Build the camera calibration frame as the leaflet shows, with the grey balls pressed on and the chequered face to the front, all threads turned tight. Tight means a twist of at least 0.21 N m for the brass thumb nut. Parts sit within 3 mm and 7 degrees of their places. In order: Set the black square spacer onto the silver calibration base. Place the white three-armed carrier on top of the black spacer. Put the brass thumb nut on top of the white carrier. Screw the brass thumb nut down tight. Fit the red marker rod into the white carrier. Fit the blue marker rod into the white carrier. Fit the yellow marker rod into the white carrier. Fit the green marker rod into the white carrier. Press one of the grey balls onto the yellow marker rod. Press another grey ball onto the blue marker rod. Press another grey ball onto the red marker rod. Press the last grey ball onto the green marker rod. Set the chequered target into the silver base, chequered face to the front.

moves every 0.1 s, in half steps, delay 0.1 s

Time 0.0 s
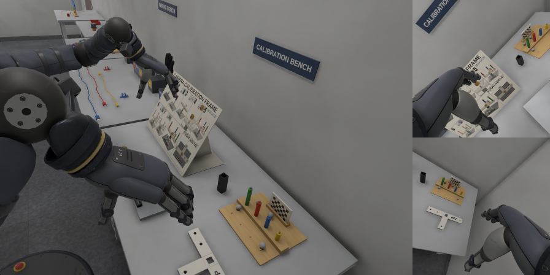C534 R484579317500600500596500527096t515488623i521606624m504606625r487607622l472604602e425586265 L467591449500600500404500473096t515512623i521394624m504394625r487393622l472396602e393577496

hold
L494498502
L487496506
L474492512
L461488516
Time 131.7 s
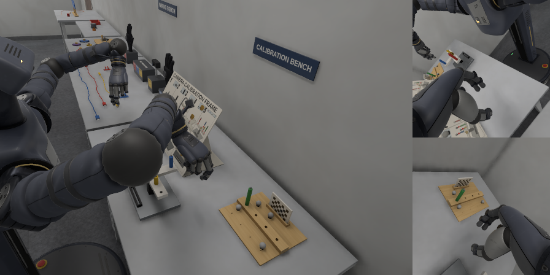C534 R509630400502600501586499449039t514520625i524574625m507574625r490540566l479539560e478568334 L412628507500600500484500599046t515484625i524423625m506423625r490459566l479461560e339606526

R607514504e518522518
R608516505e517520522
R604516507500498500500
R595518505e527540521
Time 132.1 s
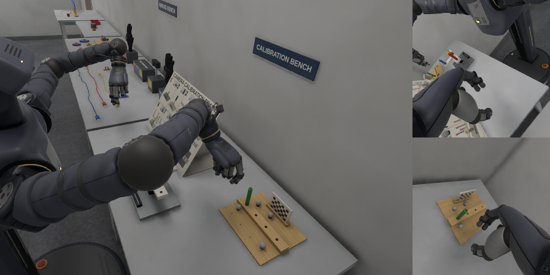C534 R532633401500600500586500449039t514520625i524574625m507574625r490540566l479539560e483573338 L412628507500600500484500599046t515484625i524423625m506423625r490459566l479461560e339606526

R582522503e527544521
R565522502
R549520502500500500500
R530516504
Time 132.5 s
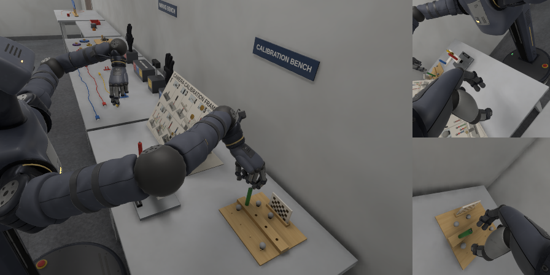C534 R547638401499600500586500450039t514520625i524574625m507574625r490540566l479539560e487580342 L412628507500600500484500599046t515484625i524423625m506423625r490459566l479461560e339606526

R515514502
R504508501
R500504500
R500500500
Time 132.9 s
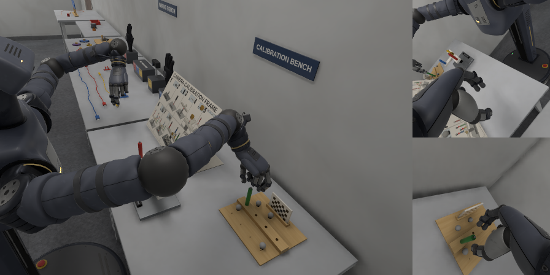C534 R549640401500600500586500450039t514520625i524574625m507574625r490540566l479539560e488582343 L412628507500600500484500599046t515484625i524423625m506423625r490459566l479461560e339606526

hold
R500502500t501505500i500496500m500496500
R500518500t501506500m500495500
R500534500i500496500m500495500
R500548500t500505500i500496500m500495500
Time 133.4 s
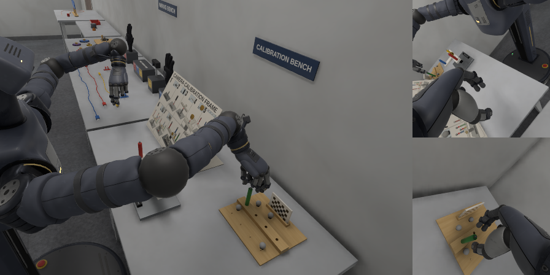C534 R549643401500600500586500450029t515525625i524570625m507569625r490540566l479539560e488583343 L412628507500600500484500599046t515484625i524423625m506423625r490459566l479461560e339606526

R500554500t500504500i500496500m500495500
R500548500t500505500i500496500m500495500
R499536498t500504500i500496500m500495500
R500522500t500504500i500496500m500495500
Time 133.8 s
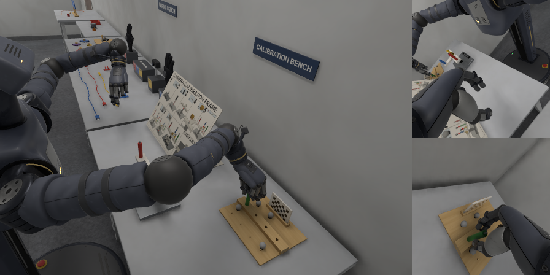C534 R549653401500600500586500450018t515531625i524565625m507563625r490540566l479539560e490588344 L412628507500600500484500599046t515484625i524423625m506423625r490459566l479461560e339606526

R498514501t500505500i500496500m500495500e505516496
Rt500505500i500496500m500495500e505514494
Rt499505500i500495500m500495500
Rt499500500i500495500m500499500
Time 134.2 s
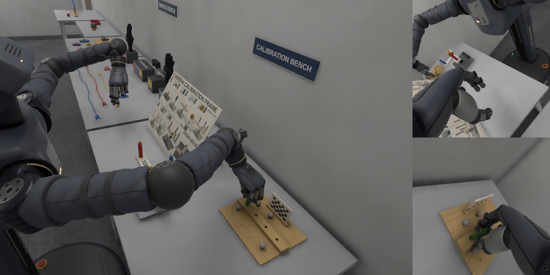C534 R549655401500600500586500450009t515535625i524559625m507558626r490540566l479539560e491590343 L412628507500600500484500599046t515484625i524423625m506423625r490459566l479461560e339606526

Ri500495500
Rt500505499i500499500m499497499
Rt501512497i499499499m499495498r500501498l500500498
Rt502514496i499498499m499494498r500500497l501500497
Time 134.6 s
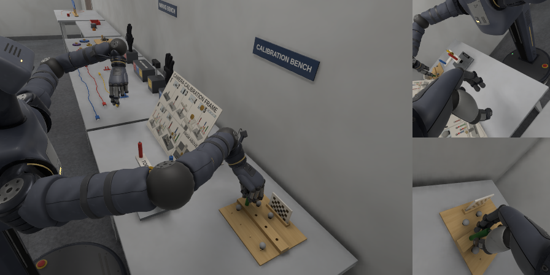C534 R549655401500600500586500450007t515536625i524558626m506556626r490540566l479539559e491590343 L412628507500600500484500599046t515484625i524423625m506423625r490459566l479461560e339606526

Ri499495498r500500497
Rt501510497i499494498m500494498r500500497l501501497
Ri499493498r500500497
Rr500500497l500500498
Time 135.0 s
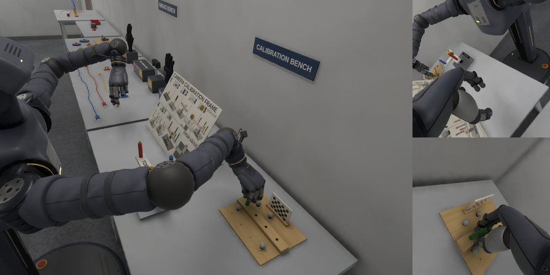C534 R549655401500600500586500450005t515537625i524558626m506556626r491540562l479540555e491590343 L412628507500600500484500599046t515484625i524423625m506423625r490459566l479461560e339606526

R500496500r500500497l500500498
R500490500
R499476498r499501497l500501498
R493464498
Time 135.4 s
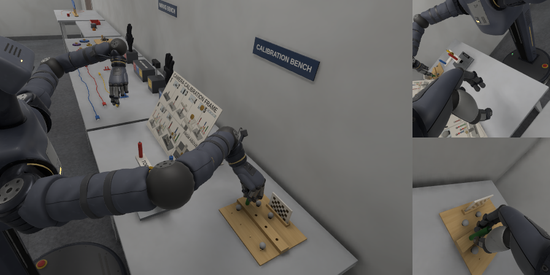C534 R549653401500600500586500450005t515537625i524558626m506556626r490540559l479540553e491589343 L412628507500600500484500599046t515484625i524423625m506423625r490459566l479461560e339606526

R472460496500504500500
R450462492500506500500r500501499l500501499
R428462488500508500500e484468474
R414462486500510500500t501512496i498493497r500501499l500501499e481466472
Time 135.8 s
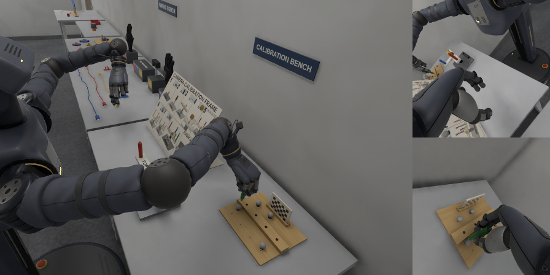C534 R539644400500600500584500446005t515537625i524558626m506556626r490541557l478541552e488584339 L412628507500600500484500599046t515484625i524423625m506423625r490459566l479461560e339606526

R408464486500510500500t501513496m500494497r500501499e482468474
R408466486501510502500t501515495i498492497m500493497
R406468486499510502500r500501499
R406472484499512502500
